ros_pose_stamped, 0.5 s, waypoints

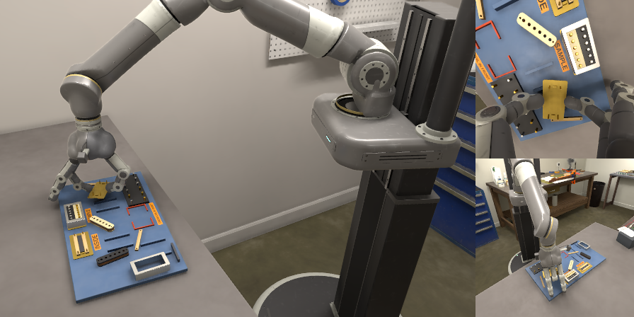R 731 8 915, -2 9 -100, 99 -11 -3, 33, tips 0 -30 158, 30 107 170, 0 26 160, -30 111 168. Base. Camera 514 966 1566, -13 -85 -51, -99 12 4
pose: {position: {x: 0.7309, y: 0.0076, z: 0.9152}, orientation: {x: -0.746, y: -0.665, z: -0.021, w: 0.040}}
gripper: {position: 0.0333}
thumb: {thumb_x: 0.0000, thumb_y: -0.0302, thumb_z: 0.1584}
index: {index_x: 0.0303, index_y: 0.1073, index_z: 0.1701}
middle: {middle_x: 0.0000, middle_y: 0.0263, middle_z: 0.1600}
ring: {ring_x: -0.0303, ring_y: 0.1108, ring_z: 0.1681}
base: {forward: 0.0000, left: 0.0000, turn_left: 0.000}

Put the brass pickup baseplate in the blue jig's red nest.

pose: {position: {x: 0.7160, y: 0.0191, z: 0.9388}, orientation: {x: -0.857, y: -0.515, z: -0.024, w: 0.027}}
gripper: {position: 0.0184}
thumb: {thumb_x: 0.0000, thumb_y: -0.0228, thumb_z: 0.1552}
index: {index_x: 0.0303, index_y: 0.0992, index_z: 0.1747}
middle: {middle_x: 0.0000, middle_y: 0.0144, middle_z: 0.1550}
ring: {ring_x: -0.0303, ring_y: 0.0988, ring_z: 0.1746}
base: {forward: 0.0001, left: 0.0000, turn_left: 0.000}
